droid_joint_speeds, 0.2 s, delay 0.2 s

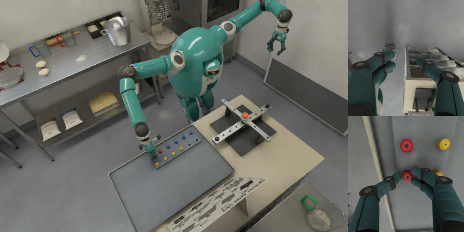R joints 64 116 -91 90 117 -56 -13, 272 -659 35, 3 0 -100, 99 -13 3, 18, tips 0 -18 146, 12 17 147, -12 17 146. L joints 75 103 -46 120 -68 97 33, 341 369 221, 1 0 -100, 99 -14 1, 40, tips 0 29 146, 12 -29 146, -12 -28 146. Torso joints 476. Base. Camera 892 -880 1099, -53 36 -76, 65 75 -10

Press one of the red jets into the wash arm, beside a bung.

[0.00, 0.00, 0.00, 0.00, 0.00, 0.00, 0.00, 1.00, 0.000, 0.056, -0.031, 0.000, -0.040, -0.021, 0.000, -0.036, -0.016, 0.00, 0.00, 0.00, 0.00, 0.00, 0.00, 0.00, 0.68, 0.000, 0.000, 0.000, 0.000, 0.000, 0.000, 0.000, 0.000, 0.000, 0.000, 0.000, 0.000, 0.00]
